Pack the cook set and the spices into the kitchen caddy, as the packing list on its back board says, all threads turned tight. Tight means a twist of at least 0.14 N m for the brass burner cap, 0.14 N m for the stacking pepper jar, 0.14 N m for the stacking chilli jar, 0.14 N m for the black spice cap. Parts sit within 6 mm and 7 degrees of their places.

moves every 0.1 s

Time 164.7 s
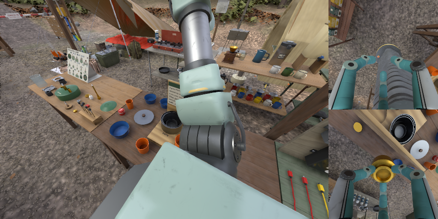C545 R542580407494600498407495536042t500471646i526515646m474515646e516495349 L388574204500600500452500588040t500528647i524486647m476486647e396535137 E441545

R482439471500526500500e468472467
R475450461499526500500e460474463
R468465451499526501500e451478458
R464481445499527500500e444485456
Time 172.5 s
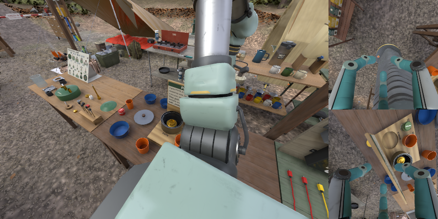C545 R565578373491600499400491497062t500460647i534519647m466520647e523483337 L388574204500600500452500588040t500528647i524486647m476486647e396535137 E441545

R553522519501462501500t500499500e538531534
R548532516502462501500t500499500e535536534
R537544510502463501500t500499500i501501500m499500500e527539533
R527552505501463501500t500498500i501501500m498501500e520541532
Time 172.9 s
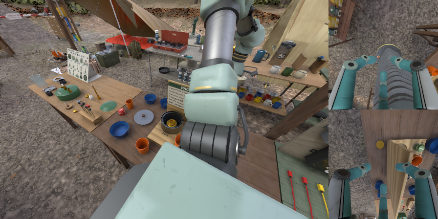C545 R582591379490599496415490449065t500459647i535520647m465520647e536494348 L387574204500600500452500588040t500528647i524486647m476486647e395535137 E441545

R517559500501464501500i501501500e514542530
R510562497501464501500t500499500e517538524
R505565495501466501500e521533517
R502566495501467501500e525533514
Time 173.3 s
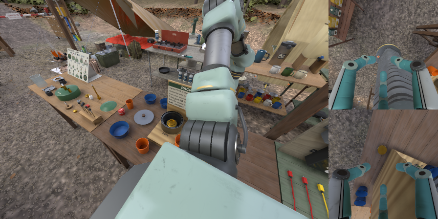C545 R586613379491599492443489418067t500458646i536521647m464521647e543508356 L387574204500600500452500588040t500528647i524486647m476486647e396535137 E441545

R500567496501470501500e520537515
R500565496500473501500e519540515
R500558497500478501500e517537512
R500548498500482500500
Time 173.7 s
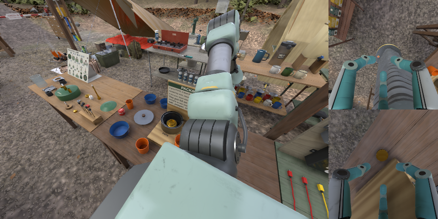C545 R586633378493599490469488406067t500458646i536521647m464521647e550521361 L387574204500600500452500588040t500528647i524486647m476486647e395535137 E441545

R499538498501487500500
R499529498501491500500
R500518498501495500500
hold
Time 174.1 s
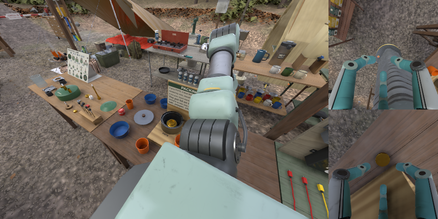C545 R585645377494599489481488402067t500458646i536521647m464521647e554529363 L387575204500600500452500588040t500528647i524486647m476486647e395535137 E441545

R500501499500499500500
hold
hold
hold
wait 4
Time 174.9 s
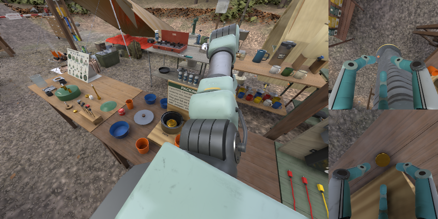C545 R585645377494599489482488402067t500458646i536521647m464521647e554529363 L387575204500600500452500588040t500528647i524486647m476486647e395535137 E441545

R501508497
R501519497501500501500
R501533497
R501541499
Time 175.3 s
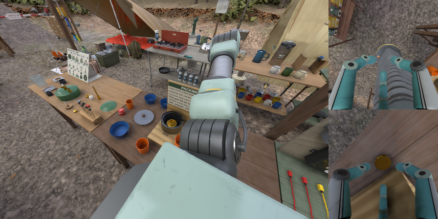C545 R586653377493599490482488402067t500458646i536521647m464521647e557533363 L388575204500600500452500588040t500528647i524486647m476486647e396535137 E441545

R501541498
R500535499
R500524499
R500515499
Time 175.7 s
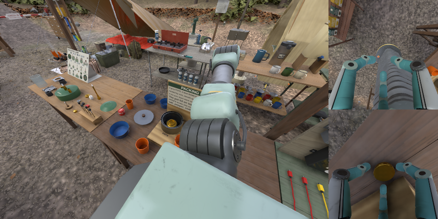C545 R586664377493599489482488402067t500458646i536521647m464521647e562544363 L387574204500600500452500588040t500528647i524486647m476486647e395535137 E441545

R500507499
hold
hold
Rt500504500i497498500m504498500
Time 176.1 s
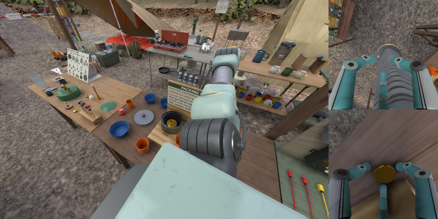C545 R586666377493599490482489402067t500458646i536521647m464521647e563546363 L387575204500600500452500588040t500528647i524486647m476486647e395535137 E441545

Rt500512500i490494500m511494500
Ri490494500m511494500
Rt500505500i496498500m504497500
Rt500498499i497499498m503498498
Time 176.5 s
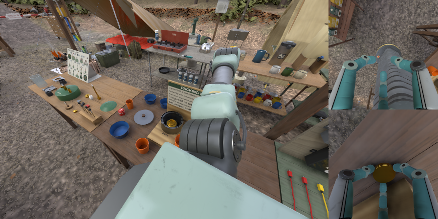C545 R585666377493599490482489402052t500468647i531517647m469517647e563546363 L387575204500600500452500588040t500528647i524486647m476486647e395535137 E441545

Rt500501498i492497497m508496496
Rt500504498i490495496m511495496
Ri491496497
Rm509496497
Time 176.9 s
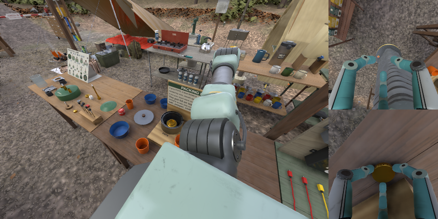C545 R586666377493599490482489402049t500468645i530516646m471516646e563546363 L387575204500600500452500588040t500528647i524486647m476486647e395535137 E441545

Rm509496498
hold
hold
R501493499m508497498
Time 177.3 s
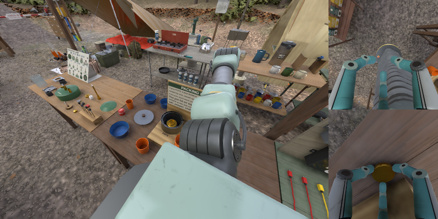C545 R586666377493599490482489402049t500468645i529516646m471515646e563546363 L387575204500600500452500588040t500528647i524486647m476486647e395535137 E441545

R501486499
R501474499500501500500t500507499i490495498m509496498
R500463498500502500500m508496498
R500450499500502500500
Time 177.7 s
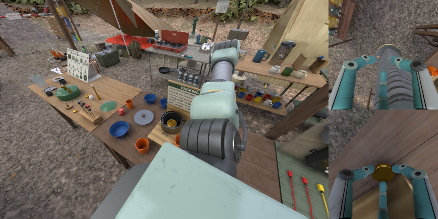C545 R586659377493599490481489402046t500469646i528516646m473515646e560540363 L387574204500600500452500588040t500528647i524486647m476486647e395535137 E441545

R500442499500503500500i491494497m509495497
R501436500500504500500
R501434500500504500500
R501433500500505500500
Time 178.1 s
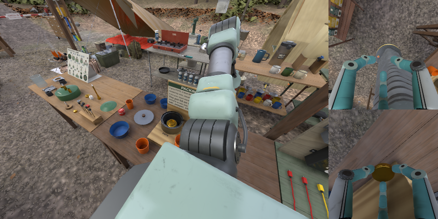C545 R586636377493599490477489403046t500469646i528515646m473515646e553525362 L387575204500600500452500588040t500528647i524486647m476486647e395535137 E441545

R500433501500505500500
R500433501499505500500
R499434501499505500500
R498434501499506500500
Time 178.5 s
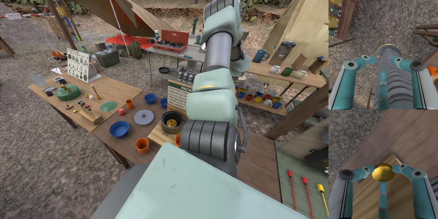C545 R585613378493599491471489405046t500469646i528515646m473515646e544511358 L387575204500600500452500588040t500528647i524486647m476486647e395535137 E441545

R495435500500506500500t500507498i492494497m508495497
R490436499500506500500
R484438497500506500500
R475443492500506500500
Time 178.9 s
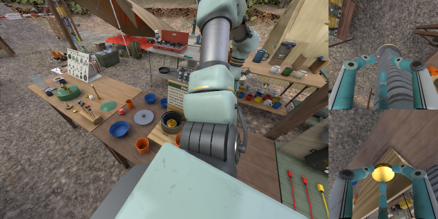C545 R581592378492599491464489407046t500469646i528515646m473515646e536500352 L387574204500600500452500588040t500528647i524486647m476486647e395535137 E441545

R466450487500507500500
R456461482500507501500e456472476
R448471480500507501500e451477475
R444483478499506501500i493493498e447483477
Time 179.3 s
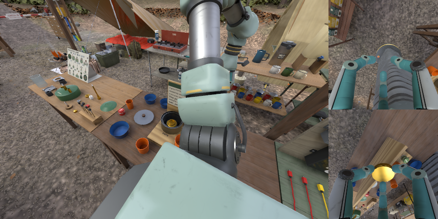C545 R569580374491599492457489410046t500469646i528515646m473515646e521490344 L388575204500600500452500588040t500528647i524486647m476486647e396535137 E441545

R442492478499506500500e445490479
R441502480499506500500
R441510483500506500500
R442518488500506501500
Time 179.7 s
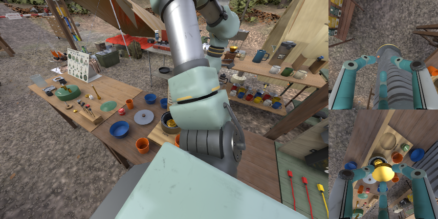C545 R546580367491599493450489414046t500469646i528514646m473515646e503487338 L388574204500600500452500588040t500528647i524486647m476486647e396535137 E441545

R444525492500506501500
R448533499500506501500
R453540503500506500500i492494497m507494497
R459546508500506500500
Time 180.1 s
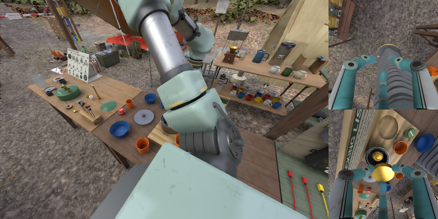C545 R528592367491599493444489418046t500469646i528514646m473515646e486494337 L388574204500600500452500588040t500528647i524486647m476486647e396535137 E441545

R466551510500506500500
R473555510500506501500
R479558510500505501500
R484560509500504501500
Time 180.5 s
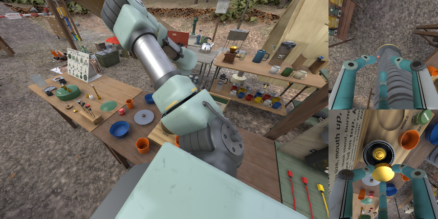C545 R519609370490599493439489421046t500469646i528514646m473514646e477509343 L388574204500600500452500588040t500528647i524486647m476486647e396535137 E441545

R489561507500504501500
R493556505501504500500e495545520
R496549502e497539516
R499538501501502500500e498532512
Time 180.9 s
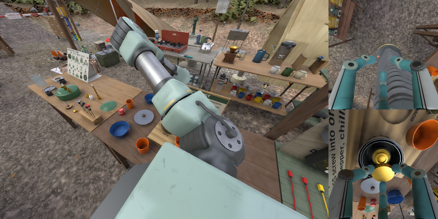C545 R515629372490599494436489424046t500469646i528514646m473514646e475524350 L388574204500600500452500588040t500528647i524486647m476486647e396535137 E441545

R500529500
R500517500
R501507500500501500500
R501501499t500508497m506494497
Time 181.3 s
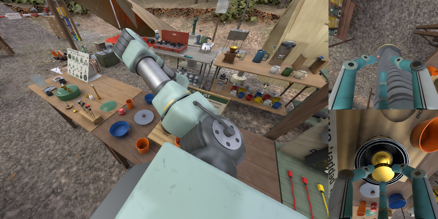C545 R515637372490599494435489425046t500469646i528514646m473514646e475531353 L388574204500600500452500588040t500528647i524486647m476486647e396535137 E441545

hold
hold
R502500498500500501500
R502502497
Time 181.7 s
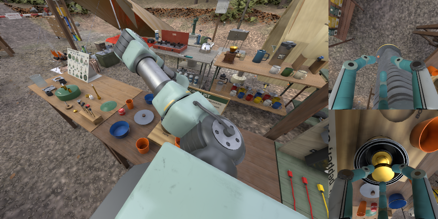C545 R515637372490599494435489425046t500469646i528515646m472514646e475531353 L388574204500600500452500588040t500528647i524486647m476486647e396535137 E441545

R502511497
R502520498
R501528499
R501529500
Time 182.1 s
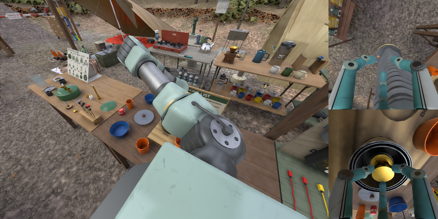C545 R515643371489599494435488425046t500469646i528515646m472514646e475536355 L388574204500600500452500588040t500528647i524486647m476486647e396535137 E441545

R501523500
R501515500
R501509499
R501506499
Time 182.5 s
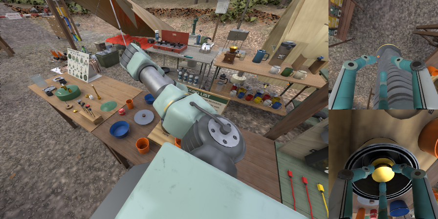C545 R516649372489599495435488425046t500469645i528515646m472514645e475542356 L388575204500600500452500588040t500528647i524486647m476486647e396535137 E441545

hold
hold
hold
R500505498499523499500t500510497i490492496m509493498e498506499
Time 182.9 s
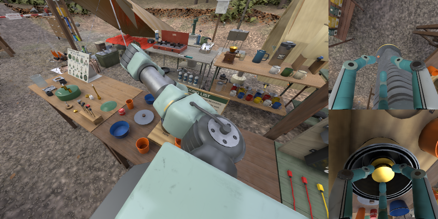C545 R515649372488599495434488426046t500469645i528514646m472515644e476542357 L388575204500600500452500588040t500528647i524486647m476486647e396535137 E441545

R500506498499546499500t500513496i485489494m514489496
R500506497499563500500t500514495i484489493
R500506497498568500500t500513496i481493493m517490495e485514492
R499506498498570500500i481493493e485512491
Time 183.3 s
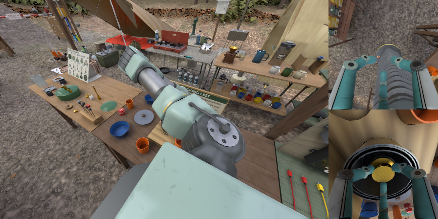C545 R515649372487599504402487486046t500469645i529513646m474516644e474544356 L388575204500600500452500588040t500528647i524486647m476486647e396535138 E441545

R499507498498571500500e483511489
R498507498498571500500e481509487
R498507499498571500500e482506487
R498506500497571500500e483503487
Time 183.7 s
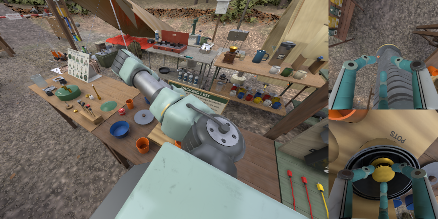C545 R515649372492599512417487554046t500469645i529513646m474517644e468545352 L388575204500600500452500588040t500528647i524486647m476486647e396535138 E441545

R498507500497571501500e486500489
R498507501498570501500e490497491
R498507501498569501500
R499507502498567502500
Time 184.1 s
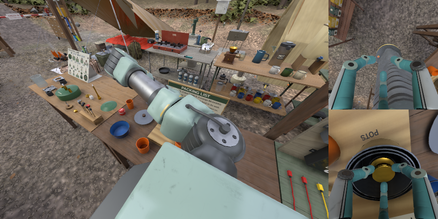C545 R514649372504599513493487599046t500470645i529513646m474517644e464543349 L388575204500600500452500588040t500528647i524486647m476486647e396535138 E441545

R499507502499564502500e503492501
R500507503499562502500
R500507503499561502500
R501507503499555502500
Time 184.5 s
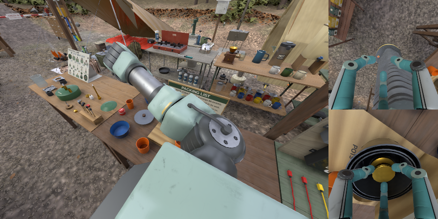C545 R514649372511599507560488579046t500470645i530513646m475517644e466539349 L388575204500600500452500588040t500528647i524486647m476486647e396535138 E441545

R501507502499537502500
hold
hold
hold
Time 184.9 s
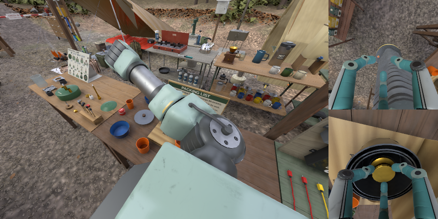C545 R514649373513599504577488563046t500470645i530513646m475517644e467538350 L388575204500600500452500588040t500528647i524486647m476486647e396535138 E441545

hold
R501504501t500511497i482493494m514490496
R501502501t500505499i492497498m506495499
Rt500499500i501500500m500501500
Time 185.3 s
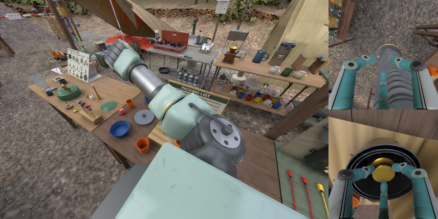C545 R514649372512599503577488563047t500469645i530513646m475517644e467538349 L388574204500600500452500588040t500528647i524486647m476486647e396535138 E441545

R502502501500499502500t500498500i501501500m499501500
R503502501499491504500t500497500i502501500m497502500e510498508
R504502501498481507500t500497500i503502500m496502501
R505502501496471509500
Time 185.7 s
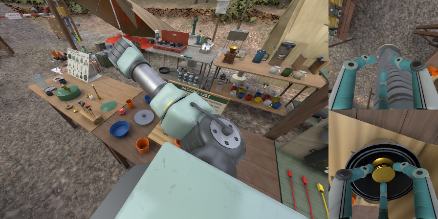C545 R515649372507600503568493573052t500465646i533515646m473516643e470537351 L388575204500600500452500588040t500528647i524486647m476486647e396535137 E441545

R505502501495462509500m496504502e527494518
R504502501496450507500m496505502e522494514
R503501501498439504500m498503501e516495509
R502499500499433502500m501500500
